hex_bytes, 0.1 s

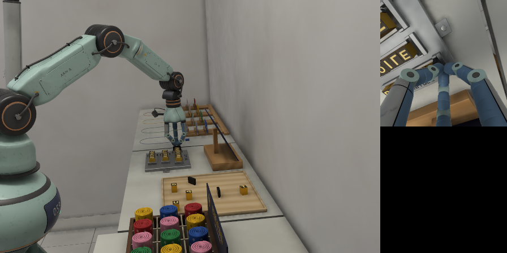R -86 472 1558, 0 100 1, 82 -1 57, 1, tips 0 -8 147, 7 5 147, -7 4 146. Base. Camera 1326, -2 25 97, 100 6 0

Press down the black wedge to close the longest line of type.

80780481B800800800FFB8008007F180080080080D7FB7F7800800800
